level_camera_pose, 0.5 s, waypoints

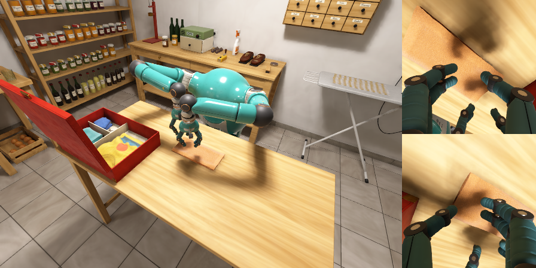R -69 629 784, 7 100 -5, 100 -7 7, 37, tips 0 -27 145, 12 26 146, -12 26 147. L -23 621 688, 5 100 6, -99 5 -11, 37, tips 0 27 145, 12 -26 146, -12 -26 147. Base. Camera 714, 3 63 78, 100 -5 0
R483657446507600495600493507037t500500500i500500500m500500500 L494655422505600506401505489037t500500500i500500500m500500500 B500500500

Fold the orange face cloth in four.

R485665451506599487588488453037i500501500 L476665435515599502413512548036
